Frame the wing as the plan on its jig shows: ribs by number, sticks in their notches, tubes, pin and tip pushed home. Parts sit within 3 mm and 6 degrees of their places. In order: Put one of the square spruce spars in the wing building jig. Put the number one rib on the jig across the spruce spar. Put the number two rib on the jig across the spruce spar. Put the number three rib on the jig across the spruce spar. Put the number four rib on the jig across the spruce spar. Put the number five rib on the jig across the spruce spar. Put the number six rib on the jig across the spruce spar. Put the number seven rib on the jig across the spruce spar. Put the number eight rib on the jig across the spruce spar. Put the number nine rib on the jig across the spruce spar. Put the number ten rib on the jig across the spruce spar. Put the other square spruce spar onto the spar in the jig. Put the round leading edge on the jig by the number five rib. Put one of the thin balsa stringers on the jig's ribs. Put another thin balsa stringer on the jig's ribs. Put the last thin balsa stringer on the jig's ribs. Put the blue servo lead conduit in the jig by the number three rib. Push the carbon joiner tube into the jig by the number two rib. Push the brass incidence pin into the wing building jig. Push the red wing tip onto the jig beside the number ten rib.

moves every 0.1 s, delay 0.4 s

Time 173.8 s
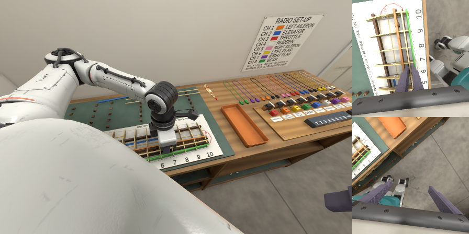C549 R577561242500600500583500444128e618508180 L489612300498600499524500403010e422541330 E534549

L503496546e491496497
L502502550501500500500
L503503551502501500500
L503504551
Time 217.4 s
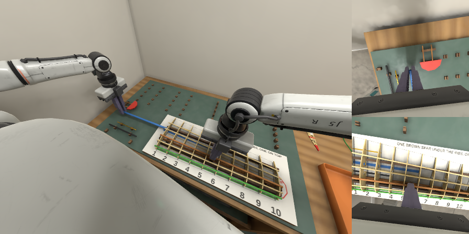C549 R535611292499600500590501457000e592518249 L428616357499600501543500590009e381536299 E534549

L501500500
L504500499
L505500498
L505501498
L505501498
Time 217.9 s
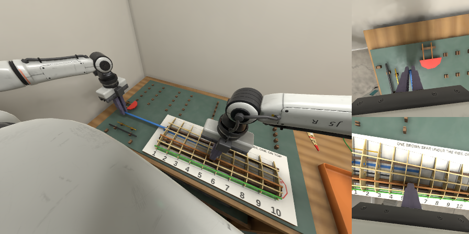C549 R535611292499600500590501457000e592518249 L429616356499600501543500590009e382536300 E534549

L506500498
L506500498
L505500498
L505500498
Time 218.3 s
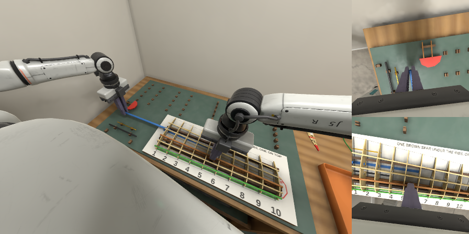C549 R535611292499600500590501457000e592518249 L431616355499600501543500590009e382536300 E534549

L505500498
L505500498
L505501498
L506501498
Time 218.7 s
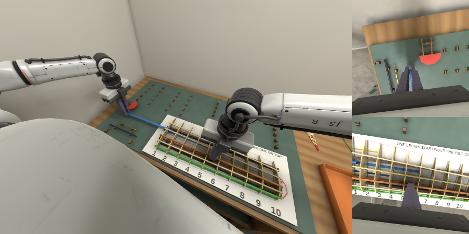C549 R535611292499600500590501457000e592518249 L433616354499600501543500590009e382536301 E534549

L506500498
L505500498
L505500498
L505500498
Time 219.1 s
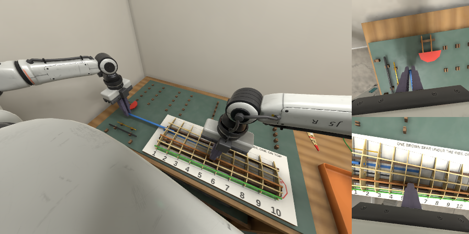C549 R535611292499600500590501457000e592518249 L435616353499600501543500590009e383536301 E534549

L505500498
L505501498
L505501498
L506500498
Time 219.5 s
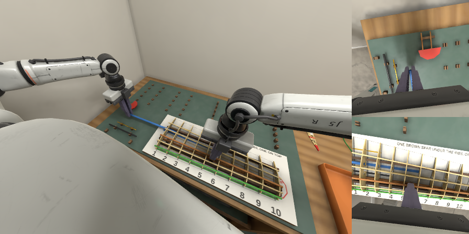C549 R535611292499600500590501457000e592518249 L438616352499600501543500590009e383536302 E534549

L506500498
L505500498
L504500498
L505500498
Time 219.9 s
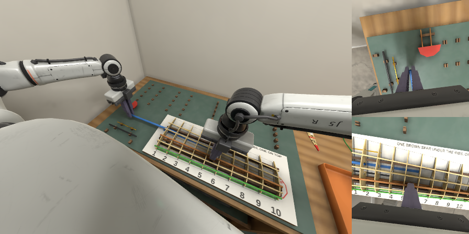C549 R535611292499600500590501457000e592518249 L440616351499600501543500590009e384536303 E534549

L505500498
L505500498
L505501498
L506501498
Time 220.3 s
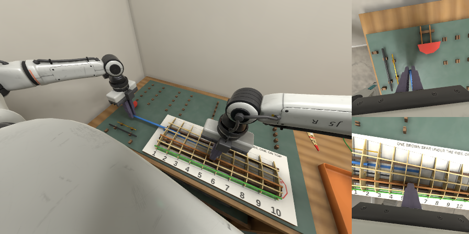C549 R535611292499600500590501457000e592518249 L442616350499600501543500590009e385537304 E534549

L506500498
L505500498
L505500498
L505500498
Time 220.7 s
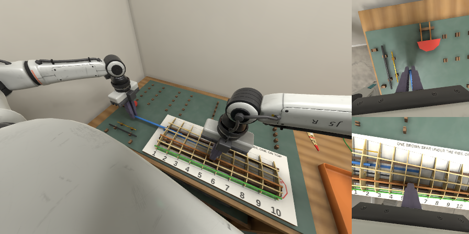C549 R535611292499600500590501457000e592518249 L444616349499600501543500590009e385537305 E534549

L505500498
L505501497
L505501497
L505500498
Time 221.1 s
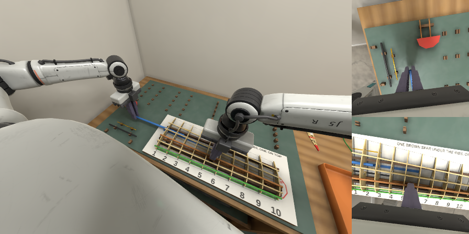C549 R535611292499600500590501457000e592518249 L447616348499600501543500590009e386537306 E534549

L505500498
L506500498
L506500498
L505500498
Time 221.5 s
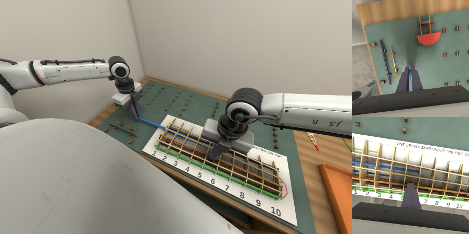C549 R535611292499600500590501457000e592518249 L449616347499600501543500590009e387537307 E534549

L505501498
L505501498
L505500498
L505500498
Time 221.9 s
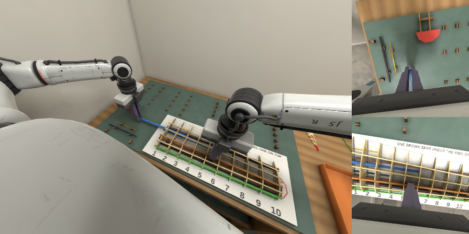C549 R535611292499600500590501457000e592518249 L451616346499600501543500590009e388538308 E534549

L505500498
L505500498
L506500498
L506501498
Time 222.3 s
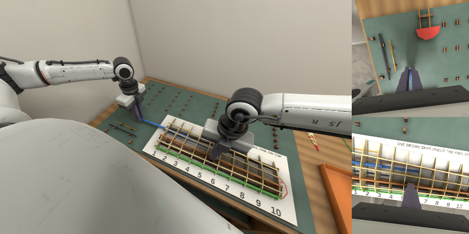C549 R535611292499600500590501457000e592518249 L453616344499600501543500590009e389538309 E534549

L505501498
L505500498
L505500498
L505500498
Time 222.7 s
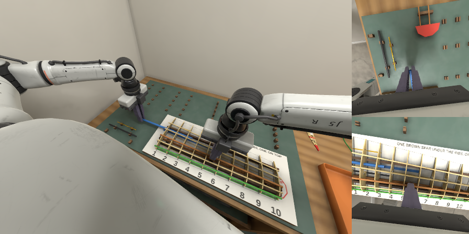C549 R535611292499600500590501457000e592518249 L456616343499600501543500590009e390538310 E534549

L505500498
L505500498
L505501498
L505501498
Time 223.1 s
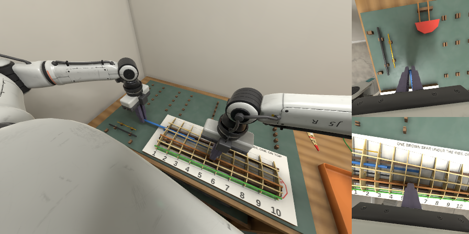C549 R535611292499600500590501457000e592518249 L458616342499600501543500590009e391539311 E534549

L505500498
L505500498
L505500498
L505500498
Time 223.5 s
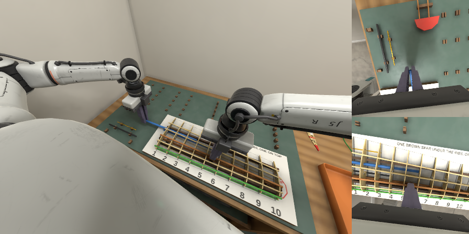C549 R535611292499600500590501457000e592518249 L460616341499600501543500590009e392539312 E534549

L506500498
L506501498
L505501498
L505500498
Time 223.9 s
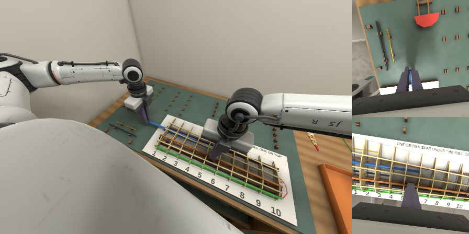C549 R535611292499600500590501457000e592518249 L462616340499600501543500590009e393539314 E534549

L505500498
L505500498
L505500498e503498503
L506500498e502496503
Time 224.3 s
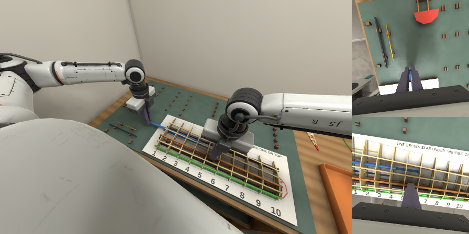C549 R535611292499600500590501457000e592518249 L464616339499600501543500590009e395540315 E534549

L506500498
L505500498
L505501498
L505501498
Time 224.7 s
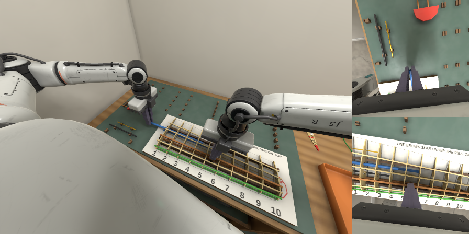C549 R535611292499600500590501457000e592518249 L467616338499600501543500590009e396540316 E534549

L505500498
L505500498
L505500498
L505500498
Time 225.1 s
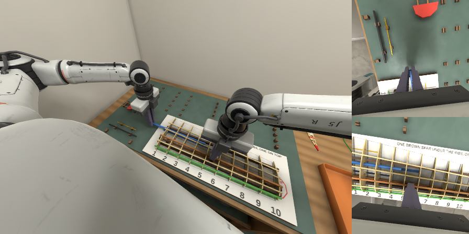C549 R535611292499600500590501457000e592518249 L469616337499600501543500590009e398540317 E534549

L505500498
L506501497
L506501497
L505500498
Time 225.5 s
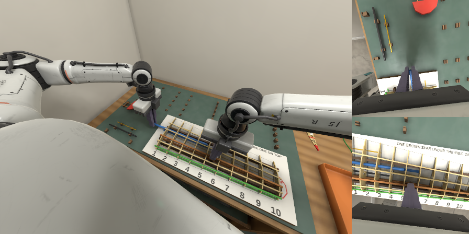C549 R535611292499600500590501457000e592518249 L471616336499600501543500590009e399540319 E534549

L505500498
L505500498
L505500498
L505500498
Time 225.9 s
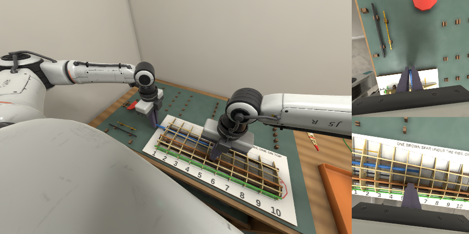C549 R535611292499600500590501457000e592518249 L474616335499600501543500590009e401540320 E534549

L506500498
L506500498
L505500498
L505500498
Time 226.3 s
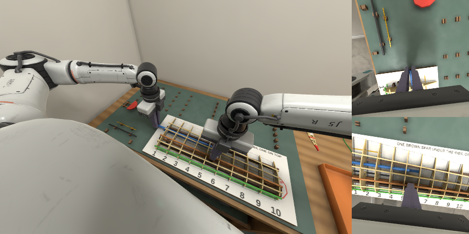C549 R535611292499600500590501457000e592518249 L476616334499600501543500590009e403541321 E534549

L505501498
L505501498
L505500498
L505500498
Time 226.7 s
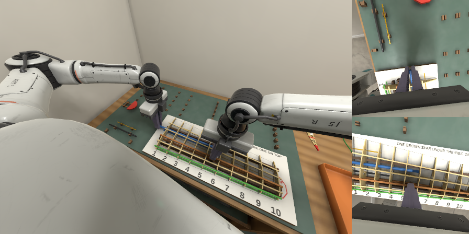C549 R535611292499600500590501457000e592518249 L478616333499600501543500590009e405541322 E534549

L505500498
L505500498
L505500498
L506500498
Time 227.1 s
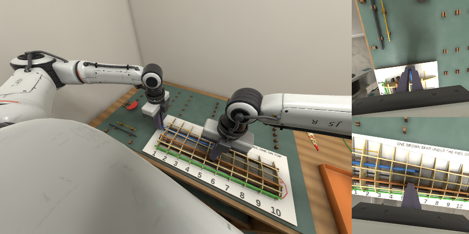C549 R535611292499600500590501457000e592518249 L480616332499600501543500590009e407541323 E534549

L505500498
hold
hold
L500500500500500500510
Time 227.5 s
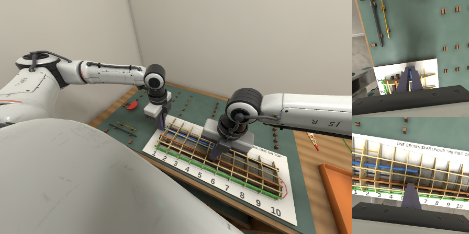C549 R535611292499600500590501457000e592518249 L482616331499600501543500590009e409542324 E534549

L500500500500500500507
hold
hold
hold
L494496504
